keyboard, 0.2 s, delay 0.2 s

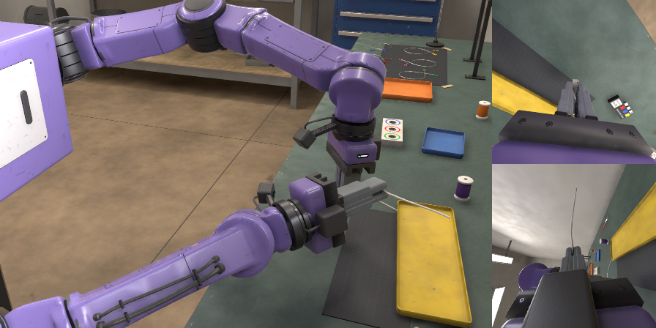R 185 378 638, 90 -13 43, 21 97 -13, 4. L 171 467 755, 0 100 0, -20 0 98, 10. Camera 1381, 0 47 88, 100 0 0

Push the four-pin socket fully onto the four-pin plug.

R> x4 L> a1 r15 s2 k2 q16 l1 x10
